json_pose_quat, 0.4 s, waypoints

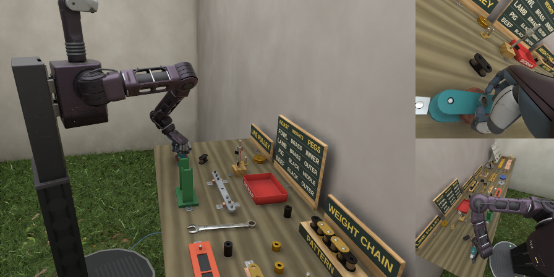R 414 -81 38, 0 0 -100, 62 -79 0, 16, tips 14 20 90, 14 59 91, 6 37 59, -9 34 52, -18 33 48. Base. Camera -120 -1154 593, 49 79 -37, 85 -53 0
{"arm": {"position": [0.414, -0.081, 0.038], "rotation": [0.001, -0.945, -0.327, 0.000], "gripper": 0.016, "thumb": [0.014, 0.020, 0.090], "index": [0.014, 0.059, 0.091], "middle": [0.006, 0.037, 0.059], "ring": [-0.009, 0.034, 0.052], "little": [-0.018, 0.033, 0.048]}, "base": [0.000, 0.000, 0.000]}

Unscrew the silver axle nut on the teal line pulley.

{"arm": {"position": [0.412, -0.080, 0.038], "rotation": [0.000, -0.990, 0.141, -0.002], "gripper": 0.014, "index": [0.014, 0.058, 0.091], "middle": [0.006, 0.036, 0.063], "ring": [-0.008, 0.034, 0.055], "little": [-0.017, 0.033, 0.050]}}
